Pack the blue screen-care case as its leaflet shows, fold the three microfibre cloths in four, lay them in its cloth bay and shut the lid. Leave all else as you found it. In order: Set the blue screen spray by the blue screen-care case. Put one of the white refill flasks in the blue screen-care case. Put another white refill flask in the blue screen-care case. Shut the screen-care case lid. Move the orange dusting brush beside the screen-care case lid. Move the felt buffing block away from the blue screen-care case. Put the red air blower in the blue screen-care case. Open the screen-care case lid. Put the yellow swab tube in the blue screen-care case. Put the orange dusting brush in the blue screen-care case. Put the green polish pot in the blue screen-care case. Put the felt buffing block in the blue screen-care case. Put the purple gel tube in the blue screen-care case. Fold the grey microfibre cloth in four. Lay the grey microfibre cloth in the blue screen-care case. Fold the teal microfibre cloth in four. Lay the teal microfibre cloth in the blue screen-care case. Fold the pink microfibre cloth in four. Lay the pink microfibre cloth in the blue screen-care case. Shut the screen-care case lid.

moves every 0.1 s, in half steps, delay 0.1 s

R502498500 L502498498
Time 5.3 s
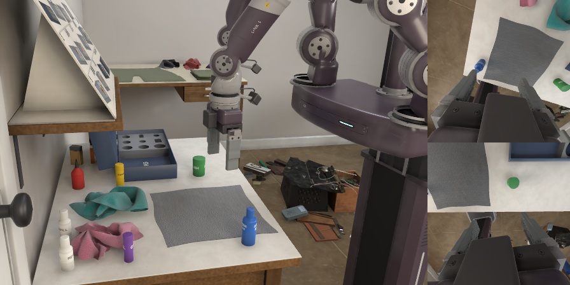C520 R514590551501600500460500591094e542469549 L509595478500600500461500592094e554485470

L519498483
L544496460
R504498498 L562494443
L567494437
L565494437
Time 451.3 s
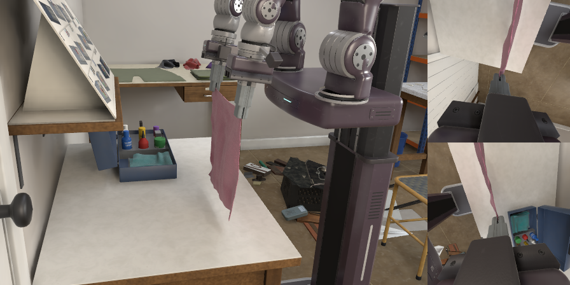C520 R504567535486598486404483479002e544458576 L518567474486599494596515522001e569459496

hold
hold
hold
hold
hold
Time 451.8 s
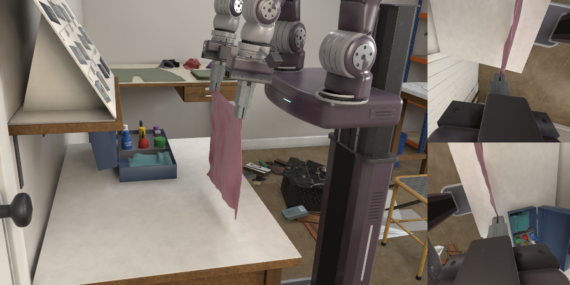C520 R504567535486598486404483479002e544458576 L518567474486599494596515522001e569459496

hold
hold
hold
hold
hold
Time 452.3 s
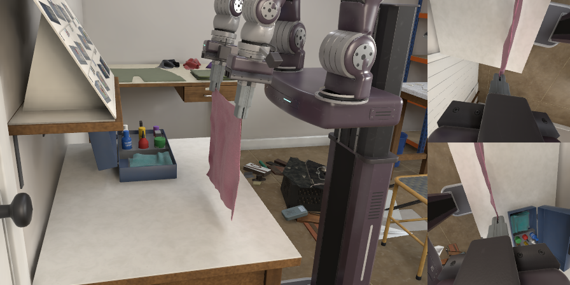C520 R504567535486598486404483479002e544458576 L518567474486599494596515522001e569459496

hold
hold
hold
hold
hold
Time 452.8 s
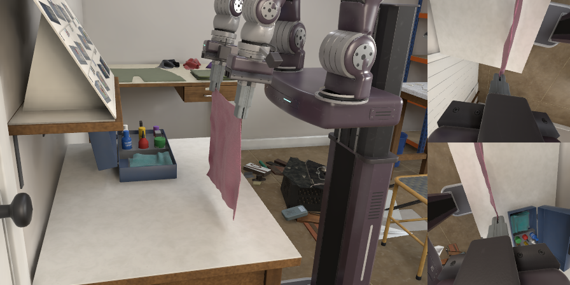C520 R504567535486598486404483479002e544458576 L518567474486599494596515522001e569459496

hold
hold
hold
hold
hold
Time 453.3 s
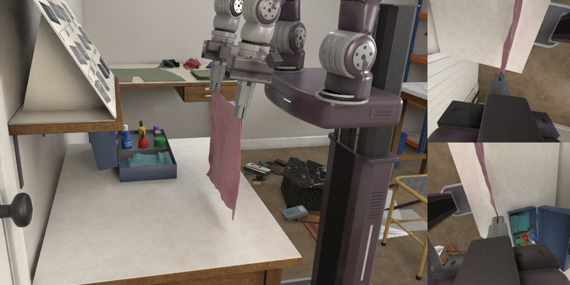C520 R504567535486598486404483479002e544458576 L518567474486599494596515522001e569459496

hold
R508510503502500498500 L508510501500500498500
R513522506503500496500 L514522502
R515526506503500496500 L516528502500500498500
R513526508503500496500 L514526502500500498500
R507526505503500496500 L510524501500500498500
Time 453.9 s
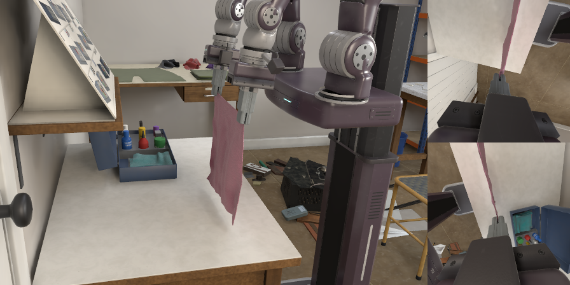C520 R506572536488598487403486478002e541459573 L521572474488599495597513522001e566460495

R501524504 L502524500
R486522500 L486524496
R474522497502498502500 L473522492
R465522493 L465522491
R461522493499500504500 L463522491499500504500
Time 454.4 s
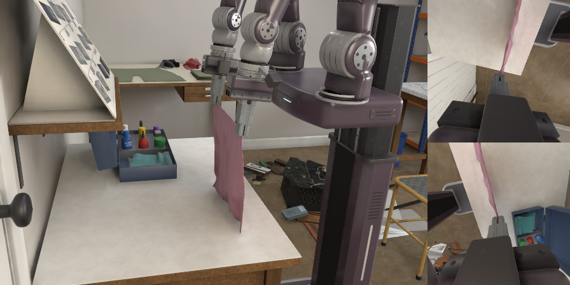C520 R504578536489599489403487478002e537462569 L519577473489599495597512522001e560463492

R460522495 L463520491
R462522495499500504500 L463520493497500504500
R464522495499500504500 L463522493
R462524495 L463526491497498504500
R463528493499500504500 L463528491
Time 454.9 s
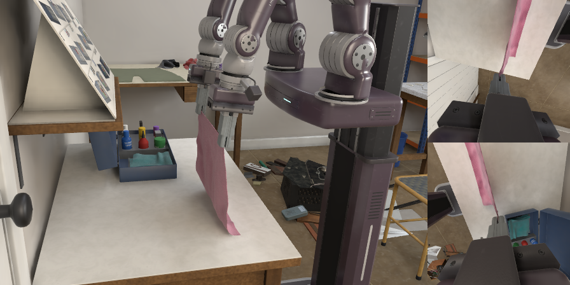C520 R494584533487598488404485478002e528468565 L508584471487599494597514522001e550468488

R463530493499500504500 L465528491499500504500
R463530493 L465528491
R462530495499500504500 L465530491497500504500
R462530495 L463530491497500504500
R462528495499500504500 L463530491497500504500
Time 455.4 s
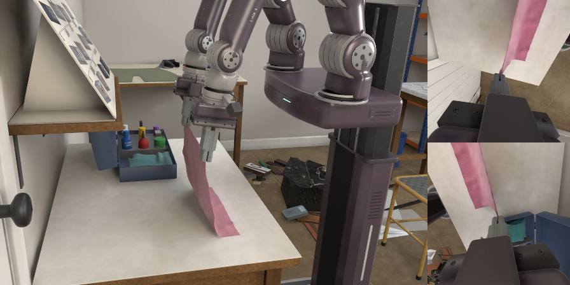C520 R484592531485598488404483478002e520476560 L498592469485599494596516523001e540475485

R463528493 L463528491497500504500
R465530493499500504500 L465528491499500504500
R466530496 L467530492499500504500
R466530496497500504500 L469530492497500504500
R468532496497500504500 L469530494497500504500
